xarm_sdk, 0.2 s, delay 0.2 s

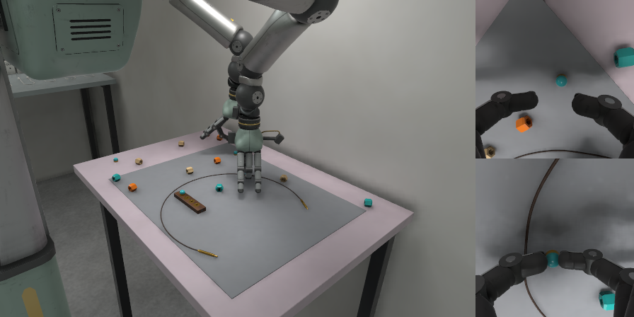R 468 -32 14, -5 -6 -100, -64 -76 7, 8, tips 0 -16 129, 23 93 137, 0 10 130, -23 93 137. L 556 130 46, -5 5 -100, 65 -76 -7, 29, tips 0 25 129, 23 -103 129, 0 -22 130, -23 -102 129. Base. Camera -137 -668 487, 60 67 -43, 75 -66 2
right.set_servo_cartesian([467.7, -32.4, 14.3, 175.9, -0.1, -40.2])
right.set_gripper_position(55)
right.move_thumb(0.0, -15.6, 128.8)
right.move_index(23.0, 93.0, 137.3)
right.move_middle(0.0, 10.2, 130.3)
right.move_ring(-23.0, 93.0, 137.3)
left.set_servo_cartesian([555.6, 130.4, 46.4, -176.1, 0.2, 40.4])
left.set_gripper_position(198)
left.move_thumb(0.0, 24.7, 129.0)
left.move_index(23.0, -102.6, 129.2)
left.move_middle(0.0, -22.4, 130.4)
left.move_ring(-23.0, -102.5, 129.3)
base.move(0.0, 0.0, 0.0)

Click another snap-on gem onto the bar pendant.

right.set_servo_cartesian([382.9, -26.9, 42.7, 176.4, -0.3, -62.4])
right.set_gripper_position(0)
right.move_thumb(0.0, -10.7, 126.3)
right.move_index(23.0, 87.8, 139.4)
right.move_middle(0.0, 2.5, 126.2)
right.move_ring(-23.0, 87.8, 139.4)
left.set_servo_cartesian([555.1, 130.3, 46.8, -176.0, 0.1, 40.4])
left.set_gripper_position(195)
left.move_thumb(0.0, 24.6, 129.1)
left.move_index(23.0, -102.5, 129.3)
left.move_middle(0.0, -22.6, 130.3)
left.move_ring(-23.0, -102.5, 129.6)
